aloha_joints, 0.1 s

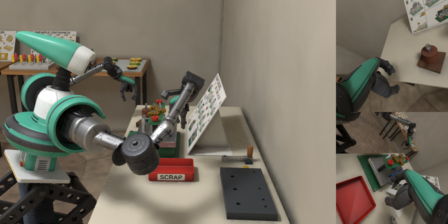R joints 85 76 -40 107 121 -88 -52, 472 -270 192, 14 4 -99, 7 100 5, 38, tips 15 20 124, 23 73 126, 6 73 125, -10 40 66, -21 39 59. L joints 56 69 -18 112 65 -84 26, 560 350 116, 0 0 -100, -100 1 0, 38, tips 16 -20 124, 24 -73 126, 6 -73 125, -10 -40 66, -22 -40 59. Torso joints 120. Base. Camera -262 -1374 692, 50 80 -33, 85 -53 0
[0.972, 1.206, -0.311, 1.956, 1.134, -1.457, 0.462, 0.39, 0.016, -0.020, 0.124, 0.024, -0.073, 0.126, 0.006, -0.073, 0.125, -0.010, -0.040, 0.066, -0.022, -0.040, 0.059, 1.478, 1.328, -0.701, 1.872, 2.118, -1.530, -0.911, 0.39, 0.015, 0.020, 0.124, 0.023, 0.073, 0.126, 0.006, 0.073, 0.125, -0.010, 0.040, 0.066, -0.021, 0.039, 0.059, 0.120, 0.000, 0.000, 0.000]

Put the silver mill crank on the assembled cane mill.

[0.974, 1.207, -0.310, 1.956, 1.136, -1.460, 0.462, 0.39, 0.015, -0.020, 0.124, 0.024, -0.073, 0.126, 0.006, -0.073, 0.125, -0.010, -0.040, 0.066, -0.021, -0.040, 0.059, 1.478, 1.230, -0.746, 1.726, 1.992, -1.518, -0.898, 0.39, 0.015, 0.020, 0.124, 0.023, 0.073, 0.126, 0.006, 0.074, 0.125, -0.010, 0.041, 0.066, -0.021, 0.038, 0.059, 0.119, 0.000, 0.000, 0.000]
